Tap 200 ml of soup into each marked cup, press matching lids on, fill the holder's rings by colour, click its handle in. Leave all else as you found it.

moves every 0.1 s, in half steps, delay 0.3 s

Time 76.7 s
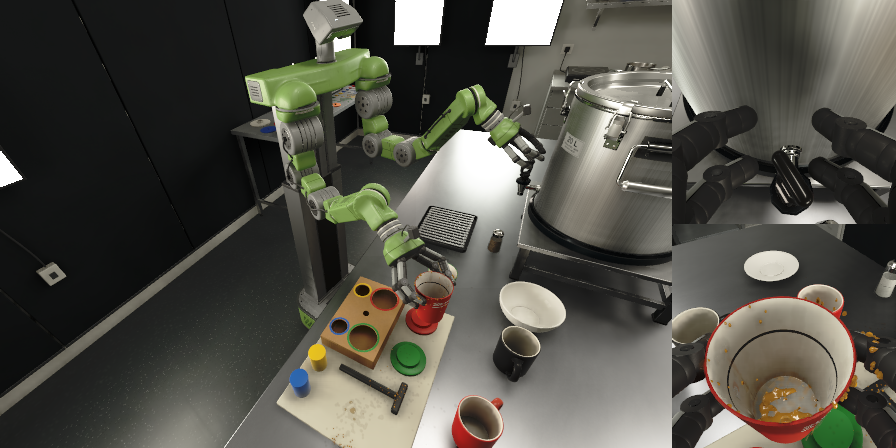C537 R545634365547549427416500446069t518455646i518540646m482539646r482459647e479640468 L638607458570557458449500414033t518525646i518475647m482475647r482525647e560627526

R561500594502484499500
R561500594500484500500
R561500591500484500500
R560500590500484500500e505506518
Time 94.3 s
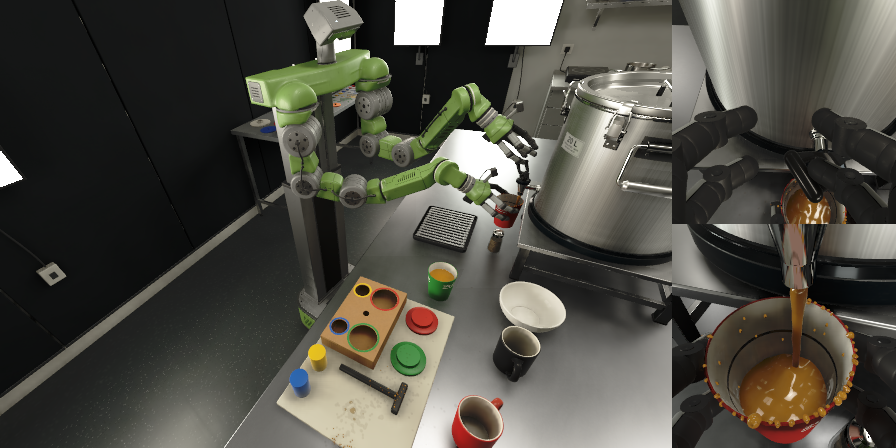C537 R631652460585549480478500403069t518455646i518540646m482539646r482459647e504642484 L638608467571558459450500414033t518525646i518475647m482475647r482525646e559630531

hold
hold
L498496497
L497494492r500497499
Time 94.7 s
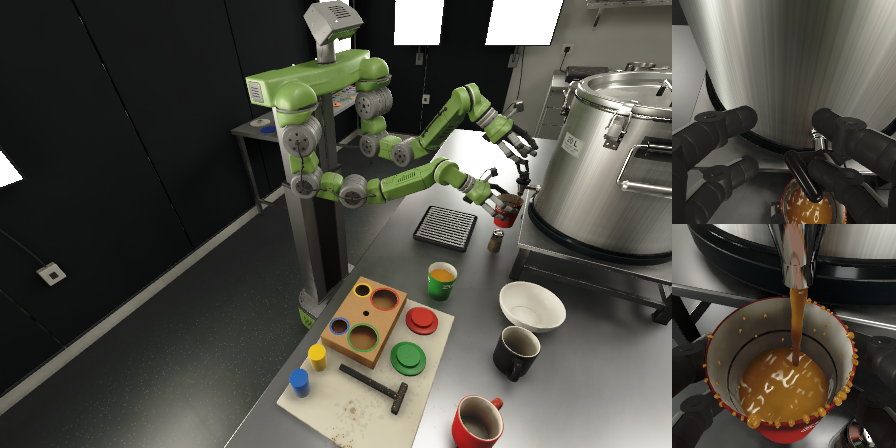C537 R631652460585549480478500403069t518455646i518540646m482539646r482459647e504642484 L638608468571558459450500414033t518525646i518475647m482475647r482525647e559630531

L498494489
L498494489r500498499
L498494489
L498496489r500499500
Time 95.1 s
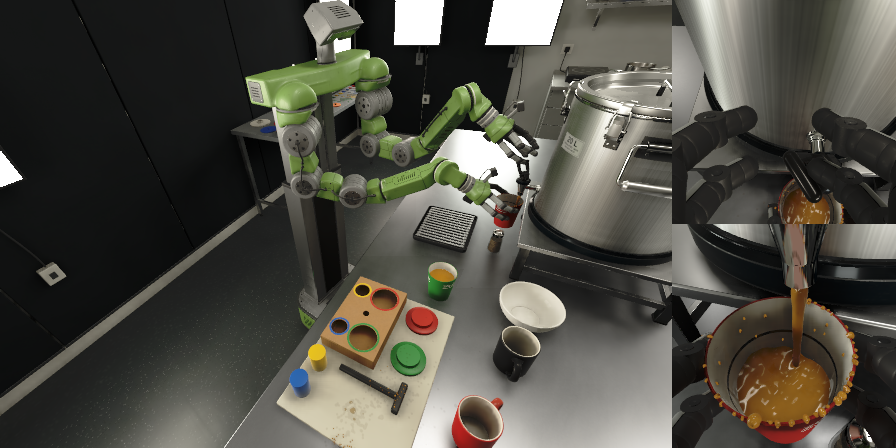C537 R631652460585549480478500403069t518455646i518540646m482539646r482459647e504642484 L638607466571558459450500414033t518525646i518475647m482475647r482524646e560629530

hold
L497498499r500499500
Lr500499500
hold
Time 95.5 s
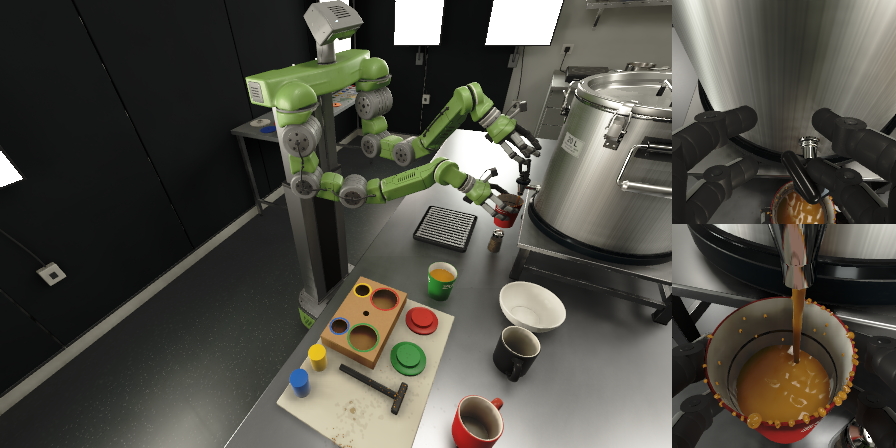C537 R631652460585549480478500403069t518455646i518540646m482539646r482459647e504642484 L638607464571558459450500414033t518525646i518475647m482475647r482524646e560628529

Lr500499500
hold
hold
Lr500499499
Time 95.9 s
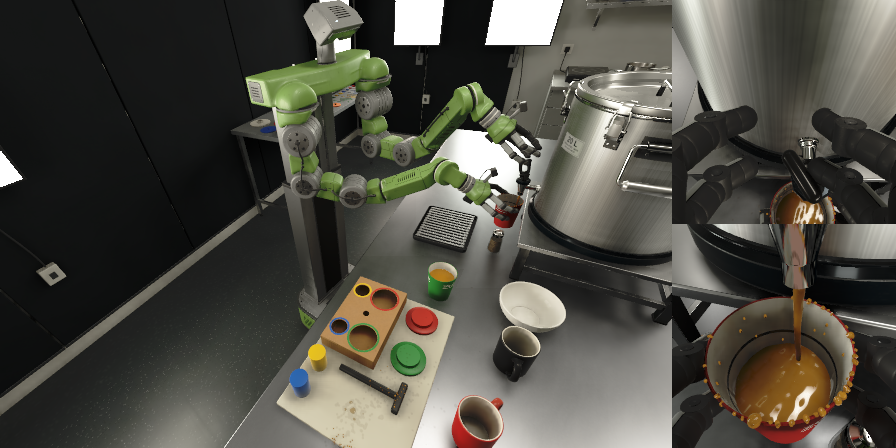C537 R631652460585549480478500403069t518455646i518540646m482539646r482459647e504642484 L638607464571558459450500414033t518525646i518475647m482475647r482525647e560628529

hold
hold
hold
hold
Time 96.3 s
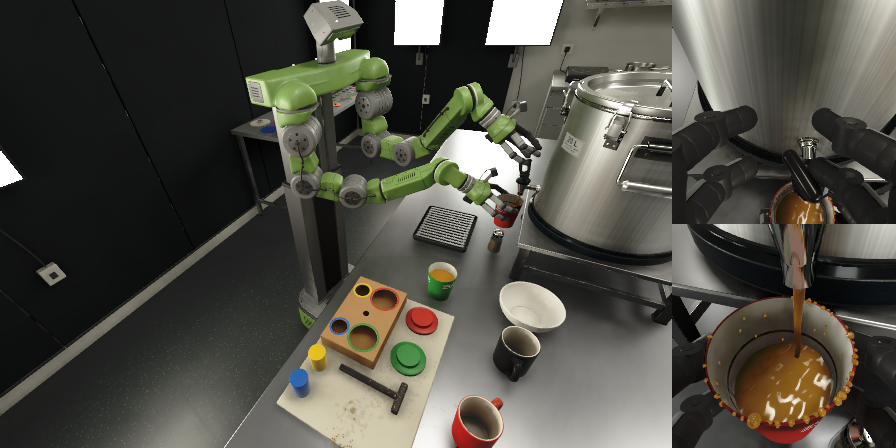C537 R631652460585549480478500403069t518455646i518540646m482539646r482459647e504642484 L638607464571558459450500414033t518525646i518475647m482475647r482525647e560628529

hold
hold
L497498502r500498500
hold
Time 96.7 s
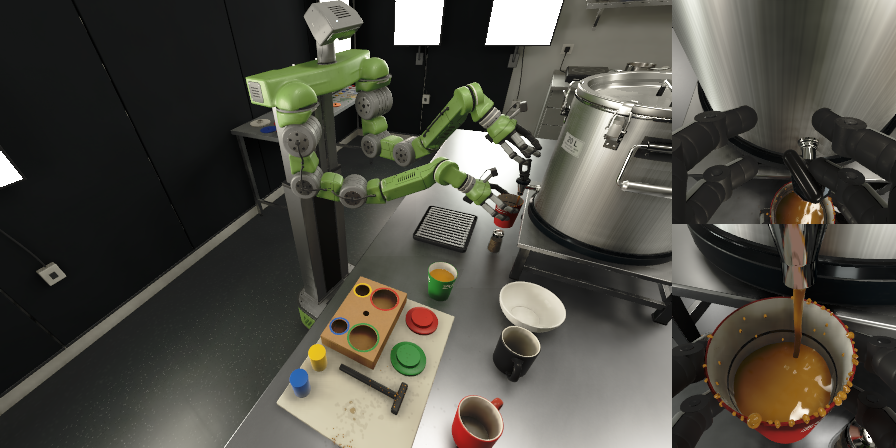C537 R631652460585549480478500403069t518455646i518540646m482539646r482459647e504642484 L638607464571558459450500414033t518525646i518475647m482475647r482526646e560628529

hold
hold
hold
hold
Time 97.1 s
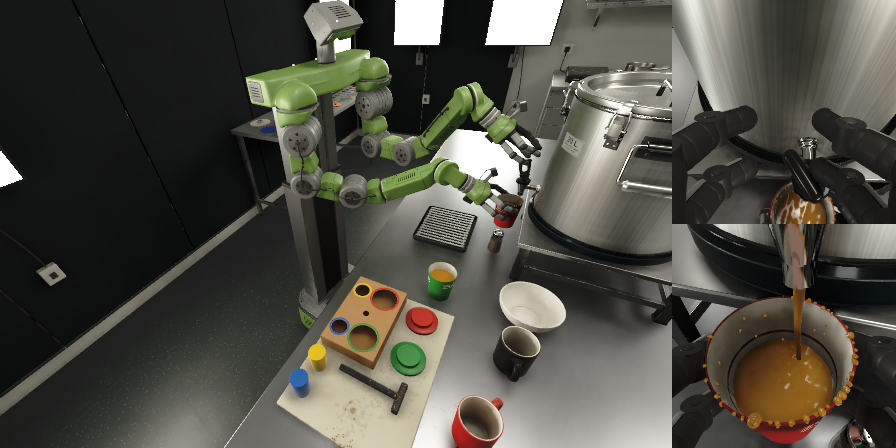C537 R631652460585549480478500403069t518455646i518540646m482539646r482459647e504642484 L638607464571558459450500414033t518525646i518475647m482475647r482526647e560628529

hold
Lr500497500
hold
hold
